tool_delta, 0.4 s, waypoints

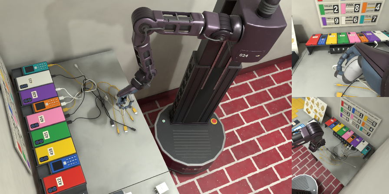R 57 1253 708, 2 74 -67, -100 1 -2, 0, tips 15 31 91, 17 43 92, 5 37 56, -8 35 49, -18 34 45. Base. Camera 1450, 11 84 53, 99 -12 0

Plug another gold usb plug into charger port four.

R564503490505507493501t501504498i501496497m500500499r500500501l500500500 B500500500
